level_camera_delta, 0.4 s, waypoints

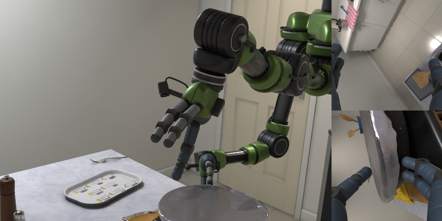R 170 634 1380, -2 30 -95, 0 95 30, 46, tips 0 -32 146, 12 31 147, -12 31 147. L 22 278 728, -42 70 -58, 20 70 69, 126, tips 0 75 145, 12 -74 147, -12 -74 147. Camera 776, 1 26 96, 100 -4 0

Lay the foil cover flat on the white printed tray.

R500466520475500500500t500500500i500500500m500500500 L500500500
